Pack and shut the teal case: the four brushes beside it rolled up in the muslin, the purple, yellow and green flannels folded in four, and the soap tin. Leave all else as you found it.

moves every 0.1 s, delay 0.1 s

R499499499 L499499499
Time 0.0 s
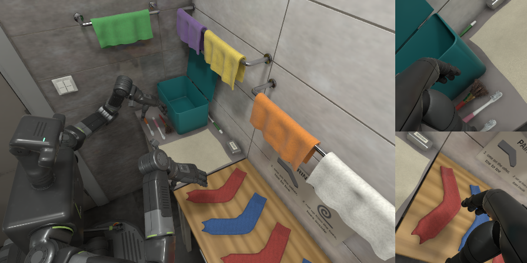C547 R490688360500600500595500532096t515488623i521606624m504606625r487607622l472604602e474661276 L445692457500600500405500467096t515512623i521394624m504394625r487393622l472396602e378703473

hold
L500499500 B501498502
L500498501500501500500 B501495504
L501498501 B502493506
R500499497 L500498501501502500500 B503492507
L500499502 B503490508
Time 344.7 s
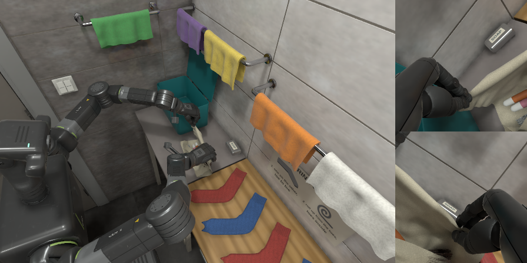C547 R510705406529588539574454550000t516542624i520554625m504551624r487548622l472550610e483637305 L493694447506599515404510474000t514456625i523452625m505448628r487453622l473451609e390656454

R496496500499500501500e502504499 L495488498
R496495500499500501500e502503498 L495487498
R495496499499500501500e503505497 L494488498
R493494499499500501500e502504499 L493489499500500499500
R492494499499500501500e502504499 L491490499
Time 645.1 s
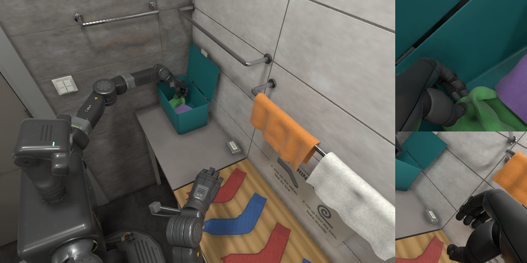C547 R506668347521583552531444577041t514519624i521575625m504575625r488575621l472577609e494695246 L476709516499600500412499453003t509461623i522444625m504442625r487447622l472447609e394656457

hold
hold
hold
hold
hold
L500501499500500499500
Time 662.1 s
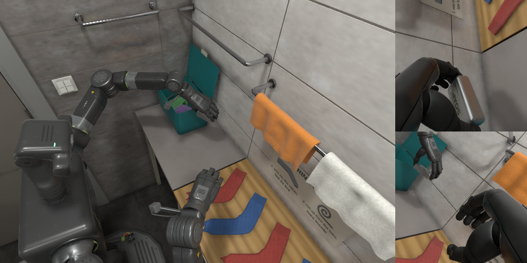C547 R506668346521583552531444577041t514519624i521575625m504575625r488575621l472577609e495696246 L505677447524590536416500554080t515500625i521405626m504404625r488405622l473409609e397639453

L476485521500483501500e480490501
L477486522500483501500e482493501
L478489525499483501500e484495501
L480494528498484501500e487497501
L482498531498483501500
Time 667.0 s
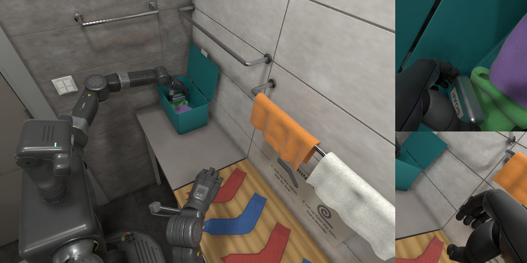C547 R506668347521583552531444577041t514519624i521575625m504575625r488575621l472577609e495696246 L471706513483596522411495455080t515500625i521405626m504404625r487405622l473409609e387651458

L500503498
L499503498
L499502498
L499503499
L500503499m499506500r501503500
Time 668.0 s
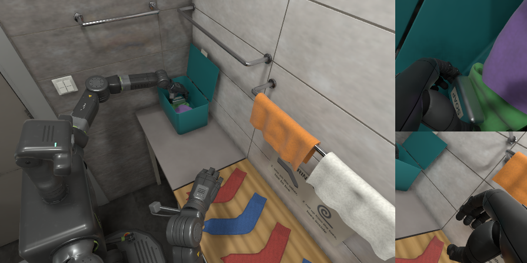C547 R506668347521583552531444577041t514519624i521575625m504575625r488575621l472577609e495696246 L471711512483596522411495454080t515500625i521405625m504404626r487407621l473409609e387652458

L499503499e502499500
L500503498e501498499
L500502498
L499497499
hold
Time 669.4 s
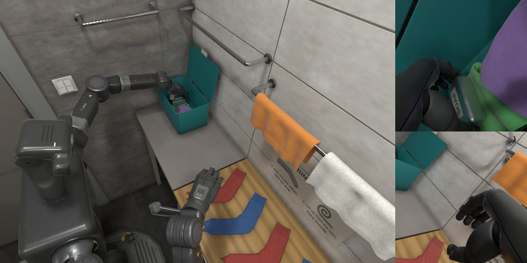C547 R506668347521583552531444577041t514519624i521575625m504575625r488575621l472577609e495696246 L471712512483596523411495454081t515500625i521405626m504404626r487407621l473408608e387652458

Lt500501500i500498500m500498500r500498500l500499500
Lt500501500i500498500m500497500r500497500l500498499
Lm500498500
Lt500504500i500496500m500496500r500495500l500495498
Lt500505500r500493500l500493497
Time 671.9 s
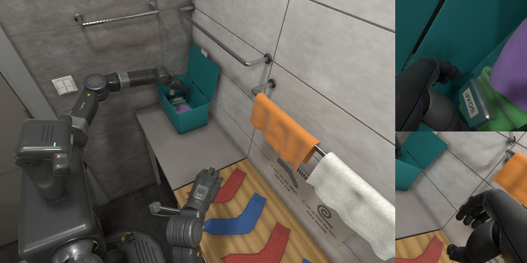C547 R506668347521583552531444577041t514519624i521575625m504575625r488575621l472577609e495696246 L471703512483596522411495455096t514510623i521396624m504395625r488395621l472397603e387649458

L499472497499500498500
L499467496497500496500
L499464497496500495500
L499464496497501496500m500501500r500501500
L499465495497501495500
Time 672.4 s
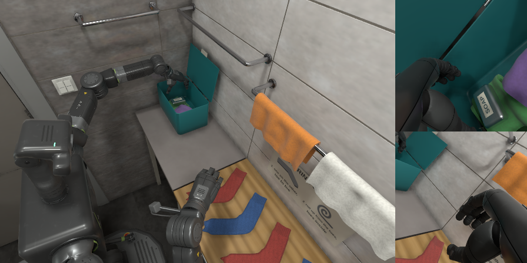C547 R506668347521583552531444577041t514519624i521575625m504575625r488575621l472577609e495696246 L471687510489598518411498455096t515510623i521396624m504396625r488395621l472397603e385646457

L500466494497501495500t500497501i500503501m500503500r500503500l500502501e497490497
L500469494498501493500e494491498
L501472492499501492500t500495501i500505501m500503500r500504500
L500475492500500491500i500502501m500501501r500504500l500502501
L500475491500500491500t500492502i500505501m500502501r500505500l500504502
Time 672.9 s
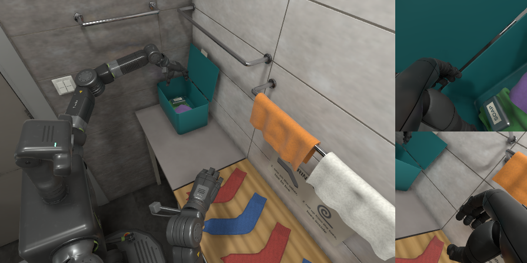C547 R506668347521583552531444577041t514519624i521575625m504575625r488575621l472577609e495696246 L472673507501599515410508457090t515505625i521401626m504399625r488400621l472399604e381643457

L500475491499501491500t500497500i500504500m500505500l500500501
L501476491499501491500i500503499m500504499r500504500l500501500
L500481493499501492500i500501499m500504500l500502501
L500485494500501494500t500499499m500503500l500503502
L500490496t500496500i500503500
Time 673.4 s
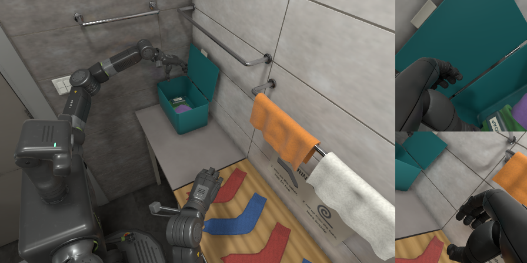C547 R506668347521583552531444577041t514519624i521575625m504575625r488575621l472577609e495696246 L473663504515598514411520458082t515502625i521405625m504405625r488405621l472404607e376643457

L500495498500500499500t500500499i500501500
Lt500501500
Lt500501500
hold
hold
L499499498
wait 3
L502495498501500498500t500498500i500501500m500501500r500501501l500501501
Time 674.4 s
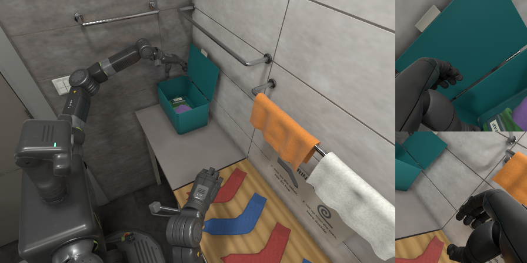C547 R506668347521583552531444577041t514519624i521575625m504575625r488575621l472577609e495696246 L473662504516598513412520458080t515501625i521407625m504406625r488405621l472404607e376643457

L505490498502500495500t500493500i500504500m500502500r500504501l500503501
L509485498503500491500t500496500i500503500m500504500l500502501
L512481498504500489500t500495500i500503500m500502500r500505500l500504501e496499499
L513479497505500488500t500499500i501502500m500502500r500501500e496498499
L514478496505501487500t500496500i501505500m500505500r500504500l500504501
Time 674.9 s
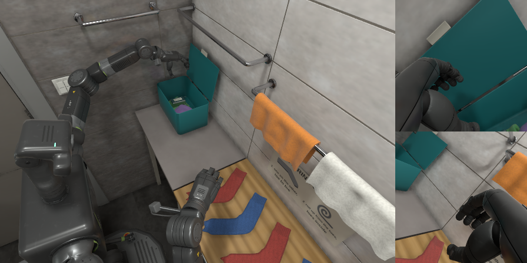C547 R506668347521583552531444577041t514519624i521575625m504575625r488575621l472577609e495696246 L478655503530593519416535459070t515495625i521411625m504409625r488411622l473410609e375643457

L514479497505501487500r500504500
L514480498505500487500t500496500i500505500m500505500l500504500
L513480498505500487500t500496500i500504500m500505500r499504500l500503500
L513480497505500488500t500496500m500501500r499505500l500504500
L514479498505500488500t500499500i500502500m500502500r500501500l500502500
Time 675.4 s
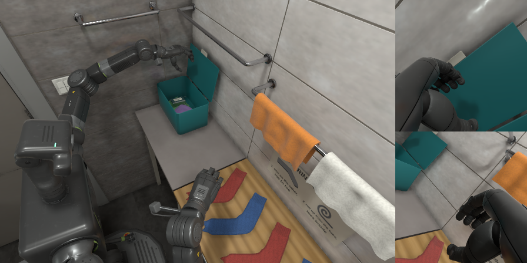C547 R506668347521583552531444577041t514519624i521575625m504575625r488575621l472577609e495696246 L486645503550583526426556464057t515489625i521417625m504416625r487417622l473415609e374644457

L515480499505500487500t500496500i500504500m500505500r500504500l500504500
L516483502506500487500
L517485504506500488500i500502500m499500500r500504500
L519486507506500488500t500490499i500506500m500502500l500501500
L520487509506500488500t500501500i500501500m500501500r500502500l500501500e516498499
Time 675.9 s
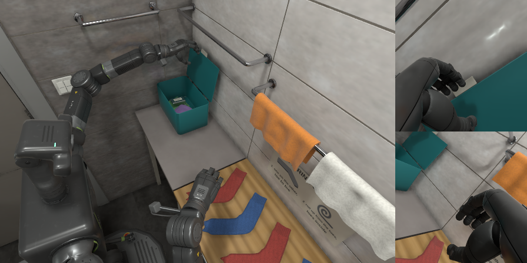C547 R506668347521583552531444577041t514519624i521575625m504575625r488575621l472577609e495696246 L496636505566567533440574470048t515484624i521422625m504420625r487421622l473419609e379644457

L518491508505500490500t500495500i500503500m500504500
L516494507504500492500t500502500i500499500m500502500
L513499506503500495500
L511501505
L508502504
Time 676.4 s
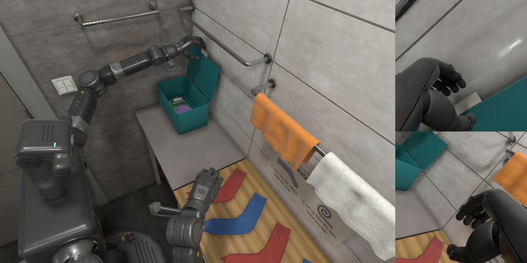C547 R506668347521583552531444577041t514519624i521575625m504575625r488575621l472577609e495696246 L504634509573557536449582475045t515483624i521423625m504423625r487422622l473420609e386645457

L506502502
hold
hold
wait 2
L499499499
L499500500
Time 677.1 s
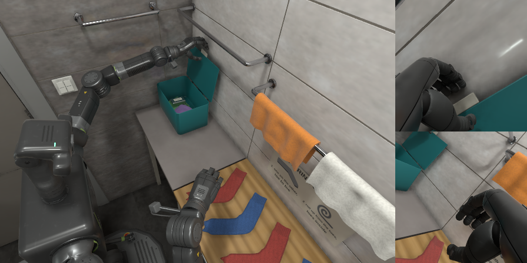C547 R506668347521583552531444577041t514519624i521575625m504575625r488575621l472577609e495696246 L506635510573557537449582475045t515483624i521423625m504423625r487422622l473420609e388645456

L500502500
L500504499
L500504499
L500504499
L500503499
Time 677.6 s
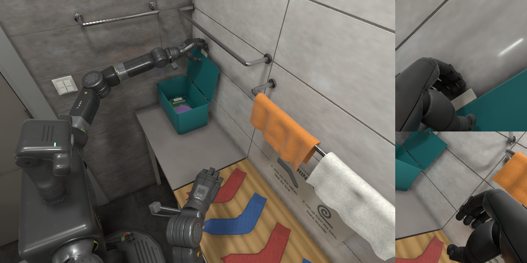C547 R506668347521583552531444577041t514519624i521575625m504575625r488575621l472577609e495696246 L506638511573557537449582475045t515483624i521423625m504423625r487422622l473420609e388646457

L500503499
L499502499
L499502498
L500502498
L500502498
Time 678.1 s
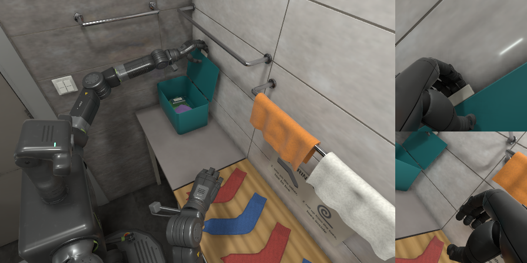C547 R506668347521583552531444577041t514519624i521575625m504575625r488575621l472577609e495696246 L506640511573557537449582475045t515483624i521423625m504423625r487422622l473420609e388647457

L499498498
hold
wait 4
Ll500501500
L499498499499500500500
L499498498t500499500i500501500m500501500r500501500
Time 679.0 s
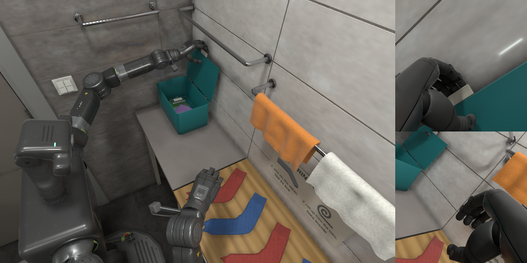C547 R506668347521583552531444577041t514519624i521575625m504575625r488575621l472577609e495696246 L506640511573557537449582475046t515483624i521423625m504423625r487422622l473420609e388647457

L497498497499501501500t500496500i500502500l500501500
L496498496499501502500t500499500i500501500
L495497496499500502500t500499500r500505500l500505500
L495498496499500502500t500497500i500502500m500501500r500506500l500505500
L495498496499500502500t500496500i500503500m500502500r500502499
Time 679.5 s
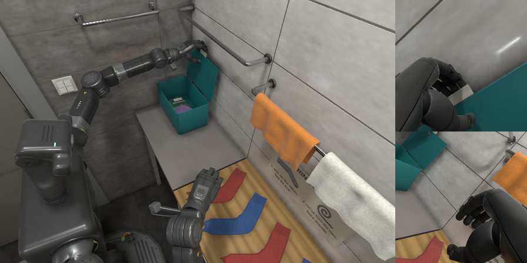C547 R506668347521583552531444577041t514519624i521575625m504575625r488575621l472577609e495696246 L505639510572560535447580473043t515481624i521424625m504423625r487425622l473424609e386645457

L495498497499500503500t500496500i500503500r500502499l500501500
L495499497499500503500t500496499i500504499m500503499
L495497497499500502500i500503500m500503500r500501500
L496497497499500502500t500497500i500503500m500503500
L497497497t500498500
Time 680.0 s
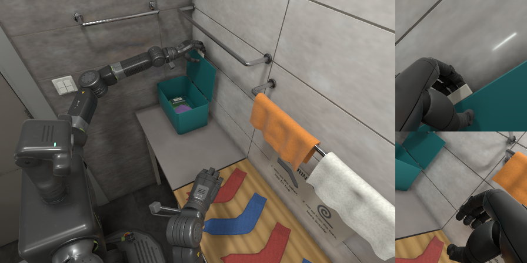C547 R506668347521583552531444577041t514519624i521575625m504575625r488575621l472577609e495696246 L503639509570563534443577472033t515475623i521428625m504427625r487427621l473426609e385644457

L498498497500500501500t500497500i500502500m500502500
Lt500503500i500499500m500501500r500502500
Lt500504501i500499500
hold
hold
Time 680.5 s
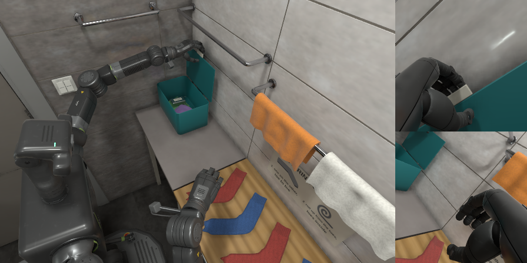C547 R506668347521583552531444577041t514519624i521575625m504575625r488575621l472577609e495696246 L502639508569564533442577472033t515477624i521429625m504429625r487428621l473426609e384644457

L497497498499500501500t500499500r500501500l500502500
L494496496499500503500t500494499i500503500m500501500r500503500l500504500
L491495494498500504500t500493499
L489495493498499505500t500495499m500502500r500504500l500504500
L487495493497499505500t500497500i500502500m500502500
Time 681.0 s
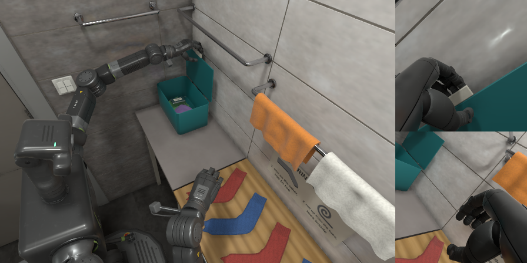C547 R506668347521583552531444577041t514519624i521575625m504575625r488575621l472577609e495696246 L499638507565569532439573470026t515472624i521431625m504430625r487431621l473430609e382643457

L487497493497500505500t500498500m500502500r500503500
L487497492498500504500t500498500i500502500m500502500
L487499492499500504500t500501500r500502500l500502500
L487499492499500503500t500501500
L487500493499500502500t500497500i500502500r500502500
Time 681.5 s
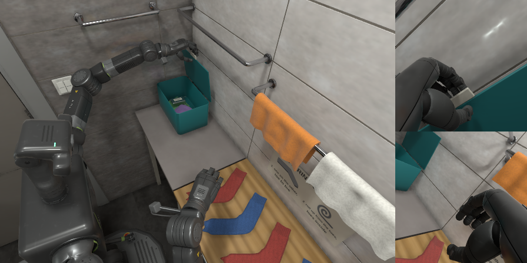C547 R506668347521583552531444577041t514519624i521575625m504575625r488575621l472577609e495696246 L492638504560574530434567467022t515471624i521434625m504433625r487435621l473433609e377643457

L487500492499500502500t500502500i500501500m500501500
L487500493499500502500t500498500i500502500l499501500
L487500492499500502500t500500501i500502500m500502500
L487501492499500502500t500500501i500501500m499500500l500501500e489501500
L488502492499500502500t500496499i500503499m500502500e488500499
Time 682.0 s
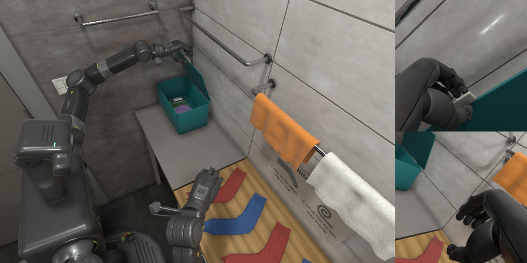C547 R506668347521583552531444577041t514519624i521575625m504575625r488575621l472577609e495696246 L486639500558576529432564466019t515470625i521436625m504434625r487436621l472434609e371644457

L488503493t500499500i499500500m500500501
L488504493499501501500t500495499i500502500m500501500
L488504493499501502500t500501501i500500501m500502500
L488504493
L488503492500500501500
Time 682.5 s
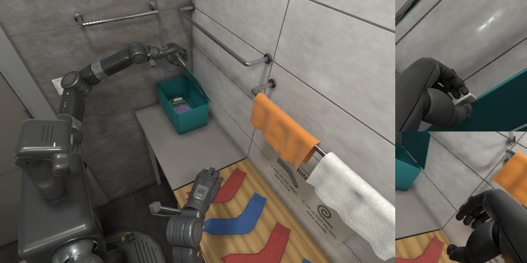C547 R506668347521583552531444577041t514519624i521575625m504575625r488575621l472577609e495696246 L480642498556578527430562465016t515468625i521437626m504437625r487436621l473434609e365646457

L488504493t500501500
L488505493499500501500
L489506493
L490506493
L490507494
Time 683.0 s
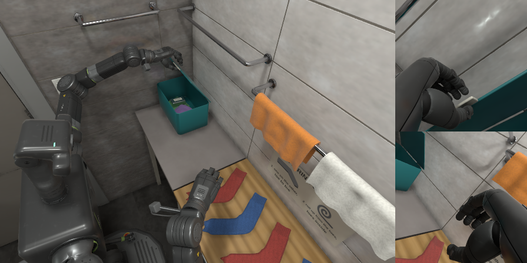C547 R506668347521583552531444577041t514519624i521575625m504575625r488575621l472577609e495696246 L475645495555579527429561465018t515470625i521437626m504437625r487436621l473434609e360650457

L489508494
L489508493
L490507493
L490507494
L490508494t499499499
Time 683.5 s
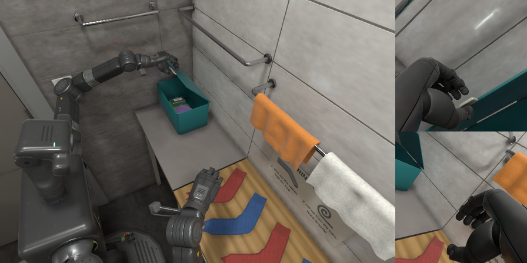C547 R506668347521583552531444577041t514519624i521575625m504575625r488575621l472577609e495696246 L469649492555579527429561465018t515470625i521437626m504437625r487436621l473434609e354655456

L491509494501500499500
L492509494
L492510495501500499500t500499500
L492510495
L491510495500500499500
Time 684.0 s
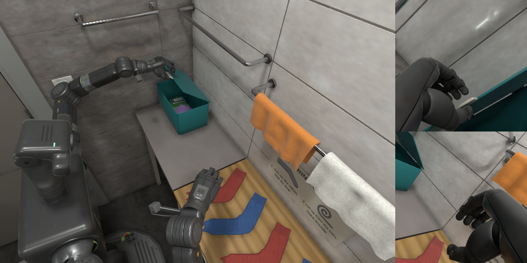C547 R506668347521583552531444577041t514519624i521575625m504575625r488575621l472577609e495696246 L465655490556578528430563465017t515469624i521437626m504437625r487436621l473434609e349660455

L492509494500500499500
L493508495500500499500
L495505496501500499500
hold
hold
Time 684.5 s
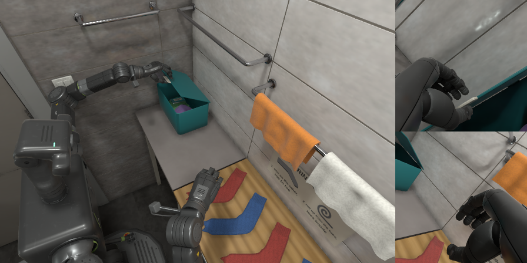C547 R506668347521583552531444577041t514519624i521575625m504575625r488575621l472577609e495696246 L462659489557577529431564466017t515469624i521437626m504437625r487436621l473434609e345663454

L500499499
hold
Lt501498500
L499500498
L498502498
L497506497500500499500
L496509497
L495511496501501499500t500500499
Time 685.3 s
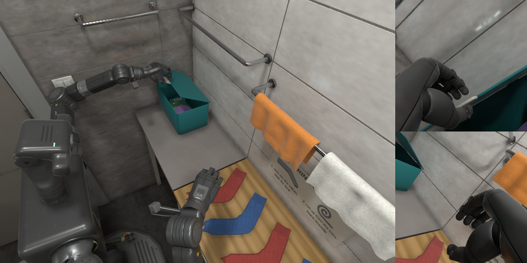C547 R506668347521583552531444577041t514519624i521575625m504575625r488575621l472577609e495696246 L461661488558576529432565466016t515468624i521437626m504437625r487436621l473434609e343665454

L495511496501501499500t500501500
L495512496501500499500i500499500
L496511497501500499500t500501500
L496511497500500499500
L496511497500500499500
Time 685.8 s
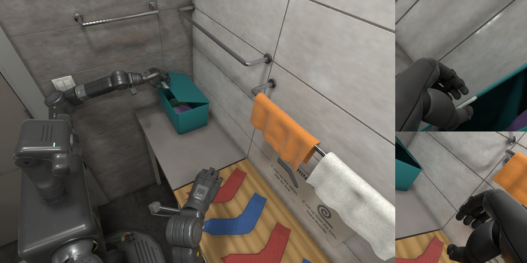C547 R506668347521583552531444577041t514519624i521575625m504575625r488575621l472577609e495696246 L459667487559575529433566467018t515470624i521437626m504437625r487436621l473434609e339669452

L497511497501500498500t499500500m500499500r500499500l500499500
L497511497
L498510497i500499500
L498510498500500499500t500500499m500499500
L498510498501500499500m500499500r500499500l500499500e495508496
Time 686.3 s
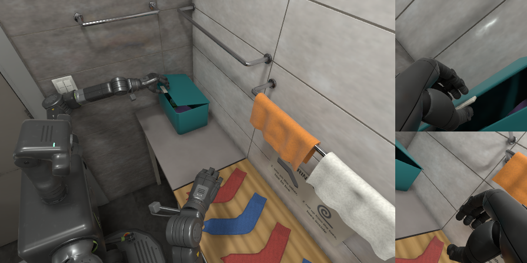C547 R505668347521583552531444577041t514519624i521575625m504575625r488575621l472577609e495696246 L458673486561573530434568467020t515471624i521436626m504436625r487435621l473434609e337671450

L498510498501500499500
L499508498t500501500i500499500m500499500
L499508499500500499500
L499507499m500499500r500499500l500499500
L500506499
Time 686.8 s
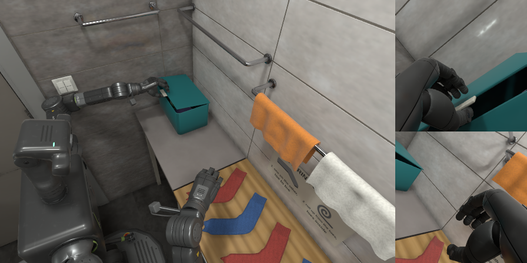C547 R506668347521583552531444577041t514519624i521575625m504575625r488575621l472577609e495696246 L457678486562572531436569468023t515473624i521435626m504435625r487434622l473433609e335673449

L500506499501500499500t500500501i500499500
L500506499
L500505499m500499500r500499500l499499500
L500505498t501499500
L500505499
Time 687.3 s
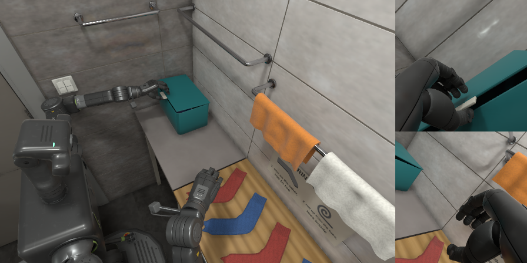C547 R505668347521583552531444577041t514519624i521575625m504575625r488575621l472577609e495696246 L457682486563571531436570469026t515474625i521434626m504434625r487433622l473431609e334674449

L500504499
L500503499t501498499i500499500
L500502499
L501502499t500498499
L501502499
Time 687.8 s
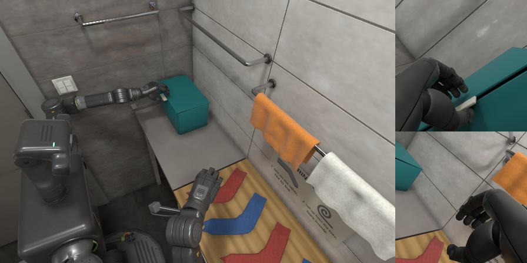C547 R505668347521583552531444577041t514519624i521575625m504575625r488575621l472577609e495696246 L457684486563571531436570468026t515474624i521433626m504433625r487433622l472431609e334675449

L501501499m500499500r500499500l500499500
L500502499
L500502499
hold
L500500499
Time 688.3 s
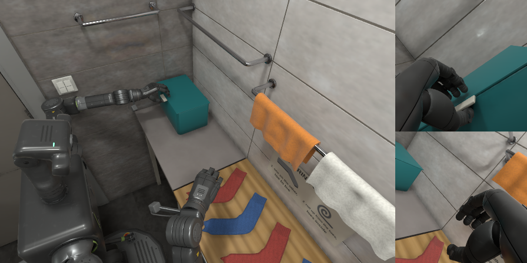C547 R505668347521583552531444577041t514519624i521575625m504575625r488575621l472577609e495696246 L457686486563571531436570469026t515473624i521433626m504432625r487432622l472430609e334675449

Lt500501501
hold
Lt500501500
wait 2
L500500499
hold
L501500499
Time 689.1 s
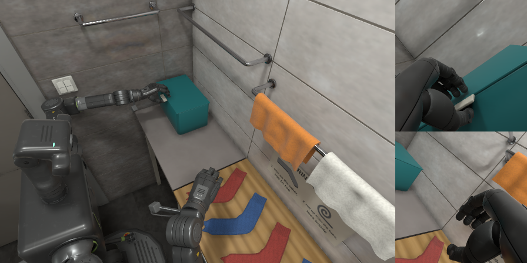C547 R506668347521583552531444577041t514519624i521575625m504575625r488575621l472577609e495696246 L457687486563571531436570468026t515474624i521433626m504432625r487432622l472430609e334675448

L501500499
L500501499
hold
L500501499
hold
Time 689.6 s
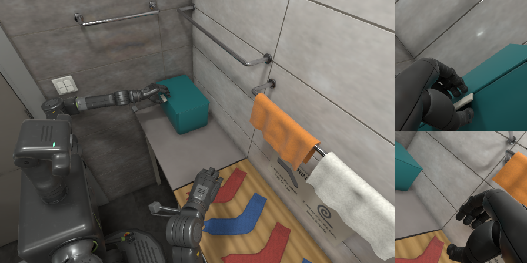C547 R505668347521583552531444577041t514519624i521575625m504575625r488575621l472577609e495696246 L457687486563571531436570469027t515474624i521433626m504432625r487432622l472430609e334675449

L500501499
Li500500499m500501500e498497500
L500502499
L501502499500500500500
L500499499
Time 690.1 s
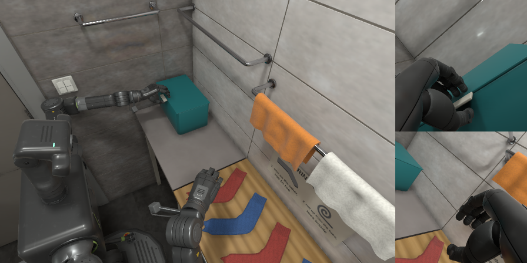C547 R505667346521583552531444577041t514519624i521575625m504575625r488575621l472577609e495696246 L457687486563571531437571469027t515474624i521432625m504431626r487432622l472430609e334674448

L501499500m500503499
hold
hold
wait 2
Rt501499500i500501500m500501500r500501500l500501500 L499499499t500501500i500499500m501501499r500499500l500499500
Rt501497500i500503500m500503500r500503500l500503500 L498498498t500504500i500496500m501499499r500496500l500496500
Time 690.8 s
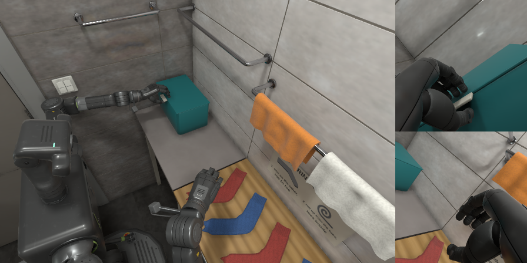C547 R505668346521583552531444577041t515519624i521575625m504575625r488575621l472578609e495696246 L457687486563571531437571469027t515474624i521432625m504432625r487432622l472430609e334674449

Ri500504500m500503500r500503500 L496497497m501498500
Ri500502500 L494496496t500503500m500497500l500497500
Rt500496500i500504500m500504500r500504500l500504500 L493496494t500504500i500497500m499495501r500497500l500496500
Rt500497500i500502500m500502500r500503500l500502500 L492497494t500503500l500497500
Rt500495500i499504500m500505500r500505500l501504500 L492497494t500505500i500495500m500495500r500495500l500495500
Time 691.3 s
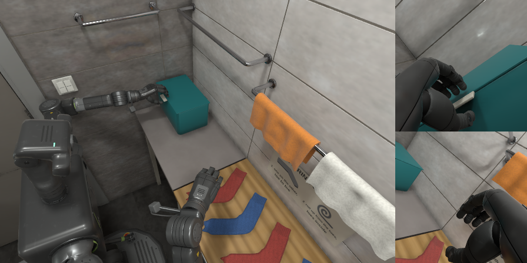C547 R505667347521583552531444577051t515514624i522580625m504580625r488581621l472583610e495696246 L454686484563571531436571469038t515480624i521427625m504427625r487426622l472424609e331676447

Rt500498500i499502500m500502500r500502500l501502500 L493497494t500502500i500497500m500497500r500497500l500498500
Rt500495500i500505500m500505500r500504500l500505500 L494497491500501500500t500505500i500495500m500494500r500495500l500495500
Rt500498500i500502500m500502500r500502500l500502500 L494496490500501501500t500502500i500498500m500498500r500498500l500498500
Rt500495500i500505500m500505500r500505500l500503499 L495494488500502501500t500506500i500494500m500494500r500494500l500494500
Rt500498500i500502500m500502500r500502500l500501500 L496493488500502501500t500502500i500498500m500498500r500498500l500498500
